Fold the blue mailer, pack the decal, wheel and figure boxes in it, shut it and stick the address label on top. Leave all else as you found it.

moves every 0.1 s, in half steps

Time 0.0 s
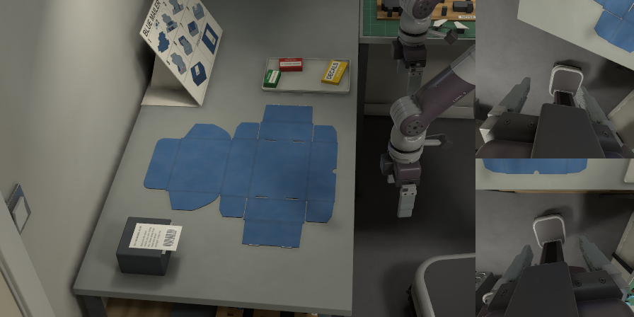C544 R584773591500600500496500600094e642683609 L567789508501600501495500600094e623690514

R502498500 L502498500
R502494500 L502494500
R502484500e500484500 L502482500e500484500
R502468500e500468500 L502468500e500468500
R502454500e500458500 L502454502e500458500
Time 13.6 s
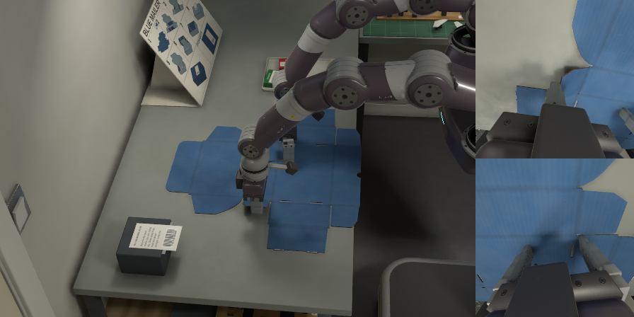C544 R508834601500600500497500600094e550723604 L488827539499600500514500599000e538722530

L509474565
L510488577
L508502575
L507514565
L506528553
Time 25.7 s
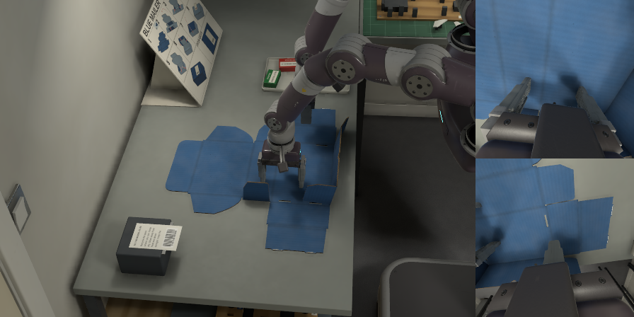C544 R524816613498600499515501599000e559700611 L505837570501600500598499483092e543723551

R596480525
R601492522
R603500516
R601508512
R592530503502502498500
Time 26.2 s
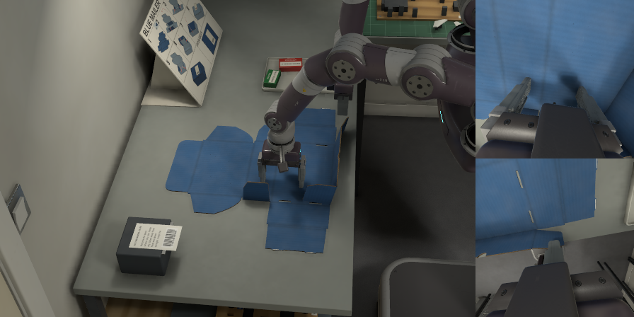C544 R550816617498600500516501599000e567691615 L505837570501600500598499483092e543723551

R579552496
R547570494
R524584500500500498500
R496502502500500500510 L498502502500500500500
R500496500500500498505
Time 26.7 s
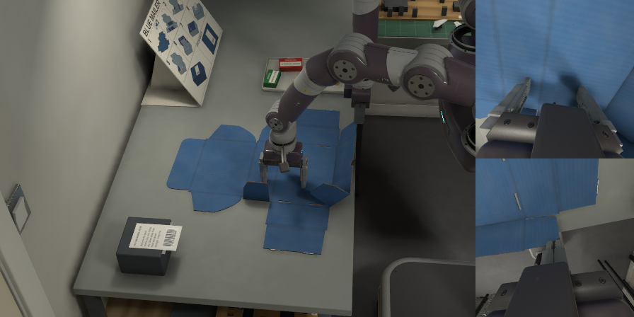C544 R560822616499600500516500599010e567696615 L506837570502600500598498482093e543723551

hold
L502502498
hold
hold
R515500493500504500500 L502514498
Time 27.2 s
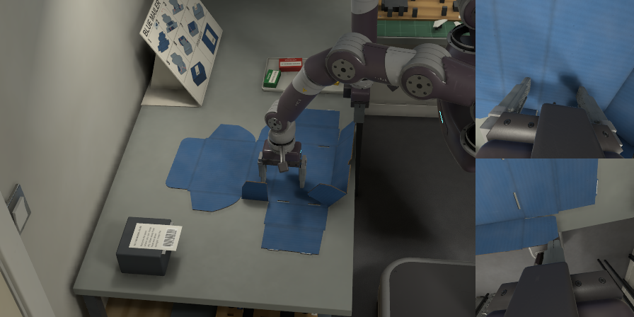C544 R559822616500600500517500599000e567696615 L506837570501600500598499482093e543723551

R527506488500506500500 L502522498
R525526488 L502524498
R507544490500502500500e470544496 Le502520500
R486548495
R470540500
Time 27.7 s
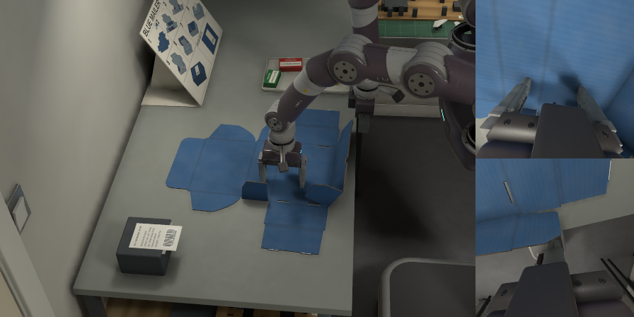C544 R562831613500600500520500598000e563703613 L506837570501600500598499482093e543724551

R464524501
R462508503
R462502501
R460500503
R453500512
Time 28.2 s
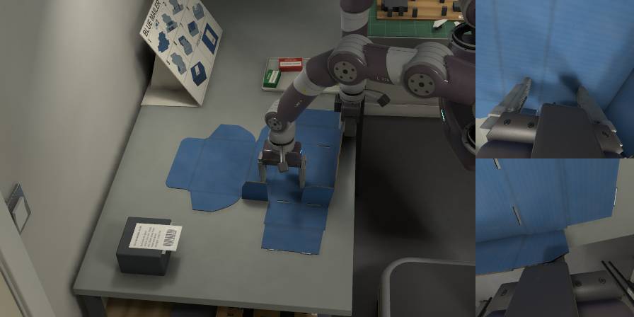C544 R552833614500600500520500598000e560707613 L506837570501600500598499482093e543724551

R442500522
R433502515
R428500499
R428500472
R435500453
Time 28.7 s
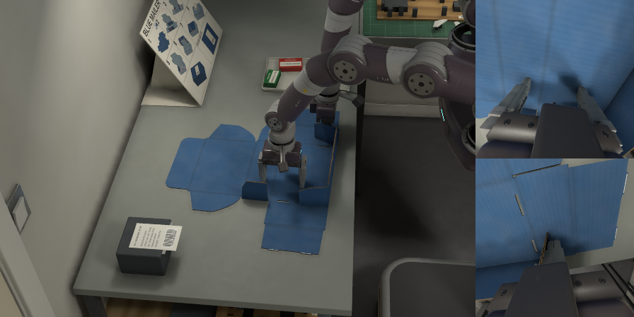C544 R535833613500600500520500598000e557710613 L506837570501600500598499482093e543724551

R456500445
R476500448
R490500467
R497500488
R498500498
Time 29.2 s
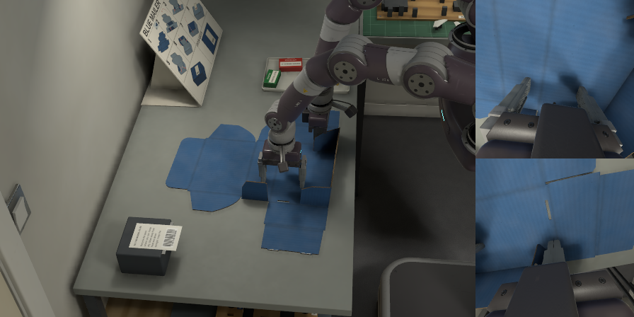C544 R531833605500600500520500598000e556711606 L506837570501600500598499482093e543724551

hold
hold
hold
R498502500
R494504502
hold
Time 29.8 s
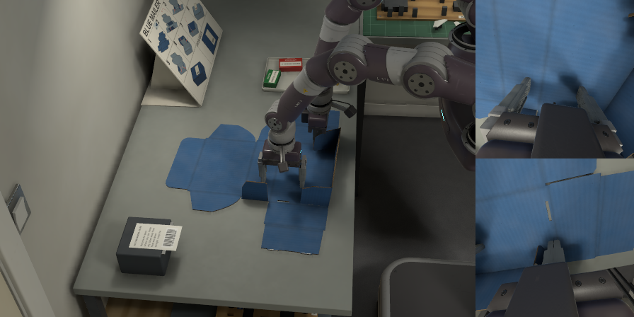C544 R530833605500600500520500598000e555712606 L506837570501600500598499482093e543724551

hold
hold
R502500480
R507500460
R515500457
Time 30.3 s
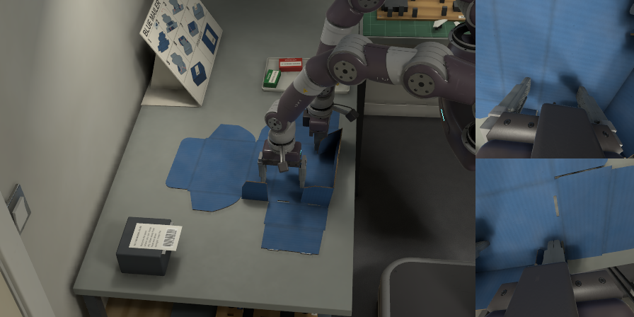C544 R531833600500600500520500598000e556711603 L506837570501600500598499482093e543724551

R521500463
R522502474
R519502481
R509500491
R498498498
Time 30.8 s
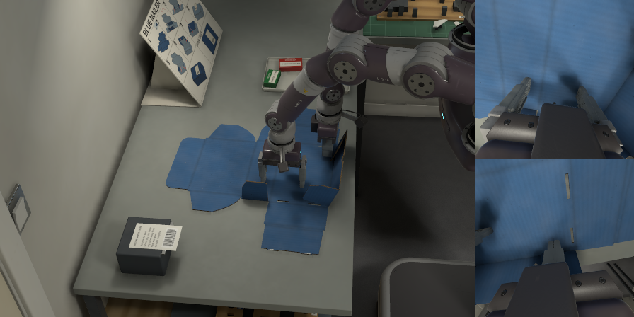C544 R536833595499600500520500598000e557710598 L506837570501600500598499482093e543724551

R470496502
R439494505
R417494512
R416494524
R436492551
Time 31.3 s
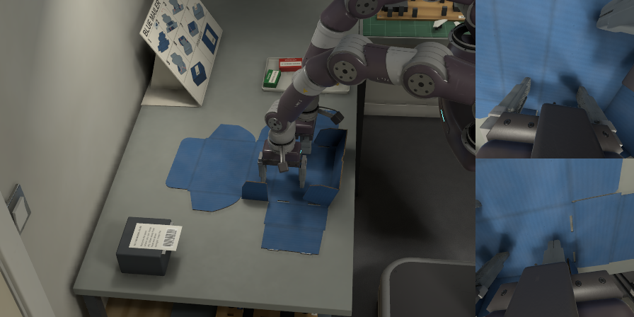C544 R519831598500600500520500598000e554714601 L506837570501600500598499482093e543724551

R460492579
R469494592
R467498592
R459502589
R455508587
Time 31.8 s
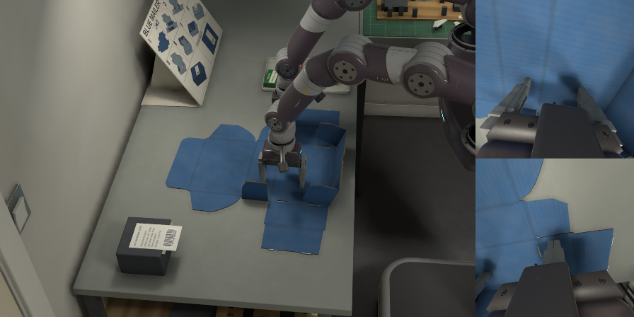C544 R510831622500600500520500598000e552718616 L506837570501600500598499482093e543724551

R449510584
R452512577500500502500
R468518548
R487522517
R496520500
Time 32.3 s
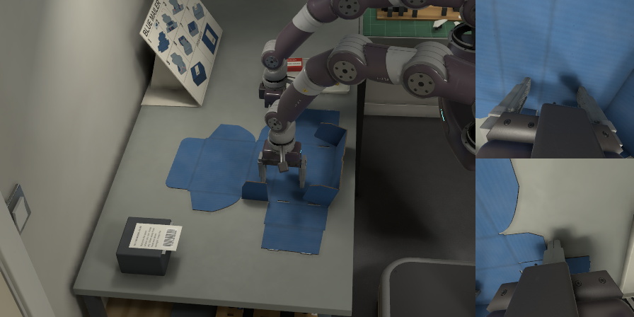C544 R502835635500600499520501598000e551730625 L506837570501600500598499482093e543724551

R498514498
hold
R500510500
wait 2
R497506492 L502526498
R495504484
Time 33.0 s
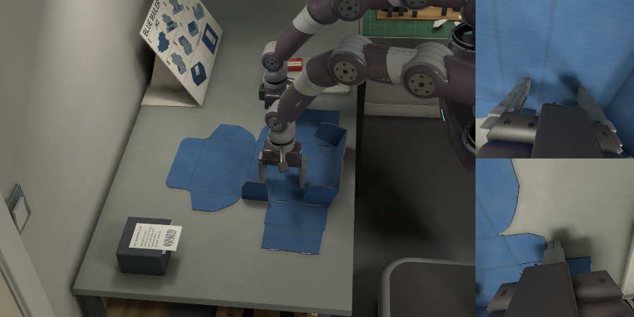C544 R502835634499600500520500598001e551731624 L506837570501600500598499482093e543724551

R496504480
R495502482
R497500486
R497494488
R497484488
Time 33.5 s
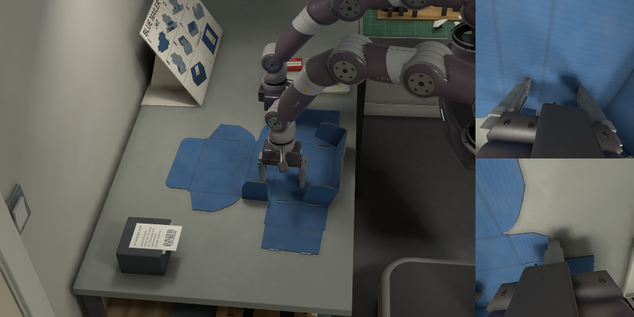C544 R501834633499600501520499598000e551730623 L506837570501600500598499482093e543724551

R497474486
R495466482
R495464484
R500486500
R503516518
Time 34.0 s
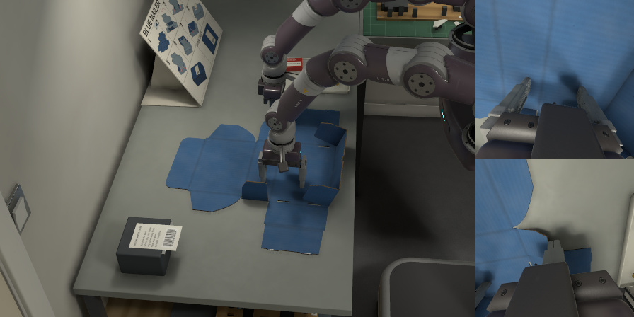C544 R502828632499600500520500598000e551723622 L506837570501600500598499482093e543724551

R502538520
R501542510
R498528496
R495510486
R493488483
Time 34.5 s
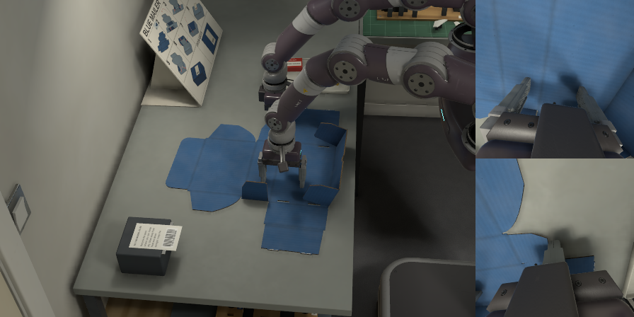C544 R502834633499600500520500598000e551730623 L506837570501600500598499482093e543724551

R495474486
R494464479
R492460473
R491462461
R488466451
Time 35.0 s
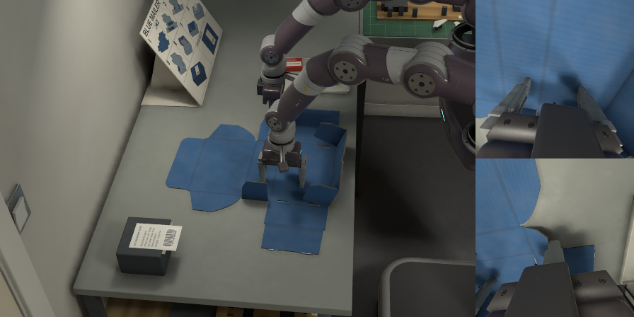C544 R501824627499600500520500598000e551721620 L506837570501600500598499482093e543724551

R485476437
R484492425
R483502429
R487516437
R490530449
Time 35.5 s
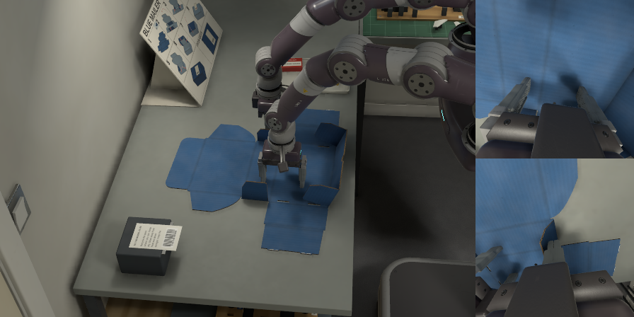C544 R497824610499600500520500598000e550721610 L506837570501600500598499482093e543724551

R491538459
R494540473
R495540484
R497532492500500500500
R498524496
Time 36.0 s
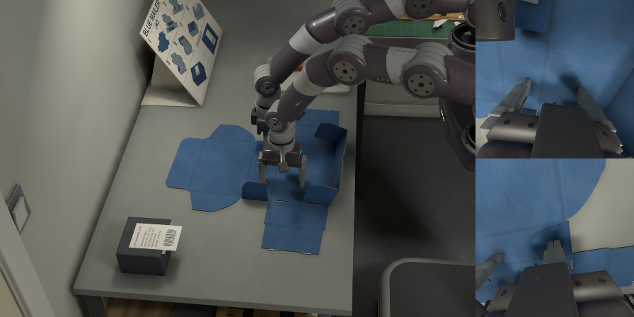C544 R496833605499600500520500598000e549731606 L506837570501600500598499482093e543724551

R498512498
R502506498
R516500497
R538490495500500498519
R566476499500500496500
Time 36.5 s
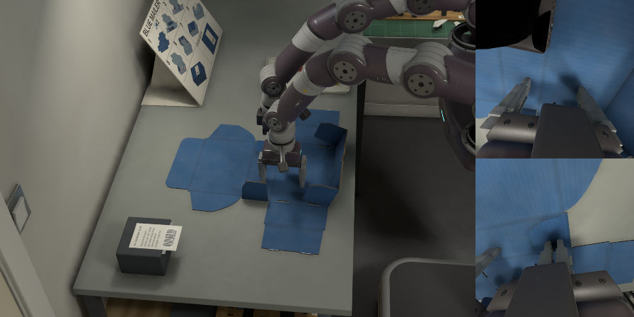C544 R501831604499600500520500598019e550727606 L506837570501600500598499482093e543724551

R573464510498500496529
R550460528498500494500
R517460541
R499470534
R497484518500500496500
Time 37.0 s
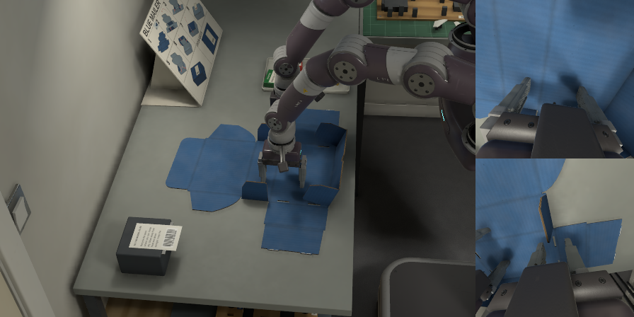C544 R510822611502600499520500598040e553712610 L506837570501600500598499482093e543724551

hold
R498500502
hold
hold
hold
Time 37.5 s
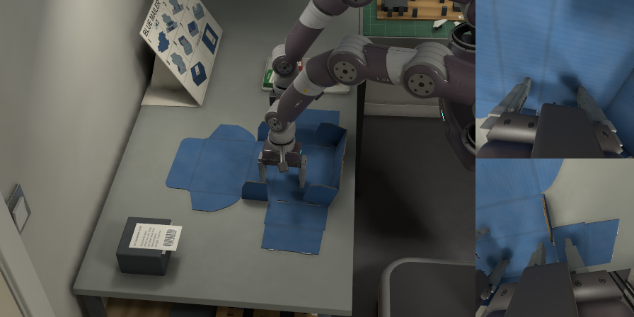C544 R510822611503600499520500598040e552712610 L506837570501600500598499482093e543724551

R469500506
R441500512500500500486
R423504516
R425508514500500500484
R449506510
